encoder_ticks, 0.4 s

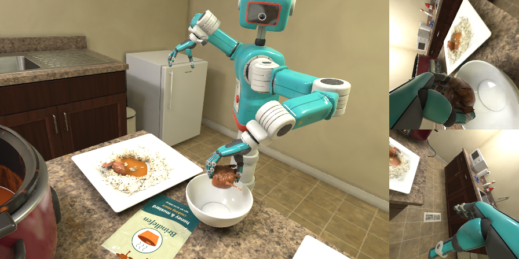R joints 119 14 -80 110 -98 100 -86, 299 35 1156, 0 0 -100, 100 0 0, 63, tips 10 -8 81, 14 69 82, 3 70 83, -8 70 80, -19 69 68. L joints 86 124 -90 96 114 -47 -60, 187 475 1022, 9 29 -95, -96 29 0, 46, tips 11 -3 82, 14 -58 83, 3 -58 83, -8 -56 81, -18 -54 72. Torso joints 413. Camera 295 936 1360, -6 -89 -45, -100 3 9
3406,2204,1135,3296,933,3189,1073,63,10,-8,81,14,69,82,3,70,83,-8,70,80,-19,69,68,3030,3460,1028,3144,3339,1512,1368,46,11,-3,82,14,-58,83,3,-58,83,-8,-56,81,-18,-54,72,413

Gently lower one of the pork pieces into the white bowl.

3406,2204,1135,3296,933,3189,1073,63,10,-8,81,14,69,82,3,70,83,-8,70,80,-19,69,68,3030,3460,1028,3144,3339,1511,1368,31,10,-8,82,14,-56,83,3,-59,83,-8,-53,80,-18,-54,72,413
